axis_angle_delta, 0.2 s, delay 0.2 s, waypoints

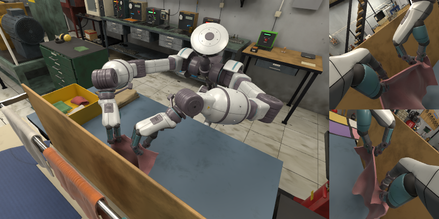R 1012 12 271, 4 5 -100, 67 74 6, 0, tips 22 52 151, 32 70 155, 6 68 153. L 1008 155 307, 27 -13 -95, -87 39 -30, 0, tips 22 -50 152, 31 -69 154, 6 -64 153. Base. Camera 1312 461 825, -65 -45 -61, -60 80 5

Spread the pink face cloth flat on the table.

right position: 0.0 0.0 -0.1; rotation: -0.85 -0.52 0.09 0.3; thumb: 0.2 2.3 -1.0; index: -0.2 -2.0 -0.8; middle: 0.1 -0.5 -0.2
left position: 0.0 0.2 0.1; rotation: -0.34 -0.35 -0.87 0.9; gripper: 0.1; thumb: 0.2 -2.5 -1.1; index: -0.2 1.9 -0.8; middle: 0.0 0.5 -0.2
base: 0.0 0.0 0.0
